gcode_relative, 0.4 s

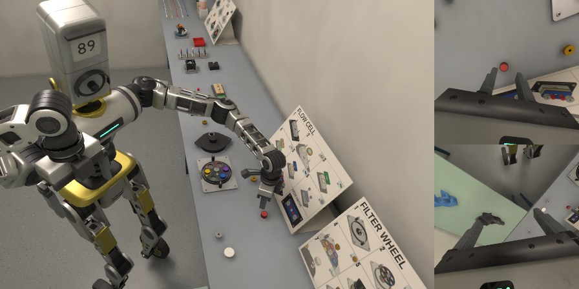R 327 -236 1313, 0 0 -100, 0 100 0, 110. L 569 244 933, -1 -1 -100, -21 98 0, 40. Base. Camera 769 -427 1833, -38 62 -68, 84 55 3

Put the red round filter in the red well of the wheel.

T2 G91 G1 X11.1 Y-2.9 Z-16.2 A0.2 B0.2 C2.1 S39.7
